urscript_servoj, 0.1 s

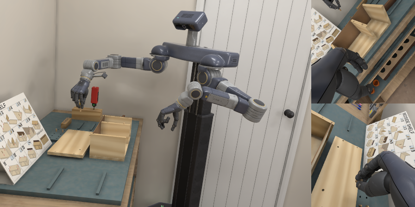R joints 51 86 -90 80 90 -53 -6, 593 -216 218, 0 0 -100, 83 56 0, 0, tips 15 38 125, 24 51 126, 6 53 126, -10 40 64, -21 39 58. L joints 90 70 -89 125 91 -69 -28, 338 211 204, 0 1 -100, -50 87 1, 34, tips 15 -22 125, 24 -71 125, 6 -71 126, -10 -40 66, -22 -39 60. Torso joints 686. Base. Camera 1301 1229 678, -63 -74 -25, -77 62 10
servoj([0.8909, 1.5044, -1.5636, 1.4008, 1.5679, -0.9228, -0.1123]) # right
rq_move(255) # right
set_thumb([0.015, 0.038, 0.125]) # right
set_index([0.024, 0.051, 0.126]) # right
set_middle([0.006, 0.053, 0.126]) # right
set_ring([-0.010, 0.040, 0.064]) # right
set_little([-0.021, 0.039, 0.058]) # right
servoj([1.5745, 1.2295, -1.5571, 2.1901, 1.5854, -1.2039, -0.4938]) # left
rq_move(164) # left
set_thumb([0.015, -0.022, 0.125]) # left
set_index([0.024, -0.071, 0.125]) # left
set_middle([0.006, -0.071, 0.126]) # left
set_ring([-0.010, -0.040, 0.066]) # left
set_little([-0.022, -0.039, 0.060]) # left
set_torso([0.686])
set_base([0.000, 0.000, 0.0000])

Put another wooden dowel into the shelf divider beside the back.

servoj([0.9001, 1.5005, -1.5664, 1.5280, 1.5867, -0.9316, -0.1495]) # right
set_thumb([0.015, 0.041, 0.124]) # right
set_index([0.023, 0.049, 0.125]) # right
set_middle([0.007, 0.051, 0.125]) # right
servoj([1.5732, 1.2318, -1.5526, 2.1906, 1.5886, -1.2054, -0.4919]) # left
set_middle([0.006, -0.072, 0.126]) # left
set_ring([-0.010, -0.041, 0.066]) # left
set_little([-0.021, -0.039, 0.059]) # left
set_torso([0.685])
set_base([0.000, 0.000, 0.0001])
